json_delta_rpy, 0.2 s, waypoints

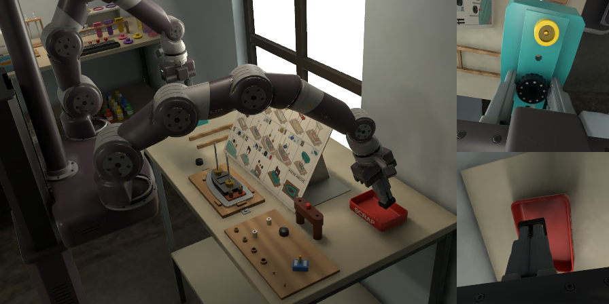R 642 -396 904, 32 -12 -94, -95 -2 -32, 4. L 359 189 1041, 0 0 -100, -100 0 0, 42. Base. Camera -113 -1151 1664, 36 79 -51, 88 -46 -10

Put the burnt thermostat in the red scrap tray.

{"right": {"position": {"x": -1.2, "y": -0.1, "z": -17.2}, "grip": 0.00}, "left": {"position": {"x": -0.2, "y": -0.1, "z": 0.7}, "grip": 0.33}, "base": {"forward": 0.1, "left": 0.0, "turn_left": 0.0}}
